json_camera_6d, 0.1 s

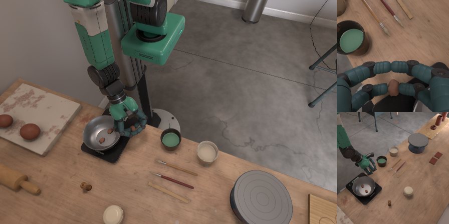R -123 75 714, 29 79 54, -80 51 -31, 0, tips 18 -8 131, 18 4 130, -18 15 130, -18 -15 130. Camera 749, 0 -52 -86
{"arm": {"position": [-0.123, 0.075, 0.714], "rotation": [0.521, 0.343, -0.782, -0.802, 0.511, -0.310], "gripper": 0.000, "thumb": [0.018, -0.008, 0.131], "index": [0.018, 0.004, 0.130], "middle": [-0.018, 0.015, 0.130], "ring": [-0.018, -0.015, 0.130]}}

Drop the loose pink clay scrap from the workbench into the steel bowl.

{"arm": {"position": [-0.160, 0.074, 0.700], "rotation": [0.345, 0.354, -0.869, -0.909, 0.358, -0.215], "gripper": 0.000, "thumb": [0.018, -0.007, 0.130], "index": [0.018, 0.002, 0.129], "middle": [-0.018, 0.014, 0.130], "ring": [-0.018, -0.013, 0.130]}}
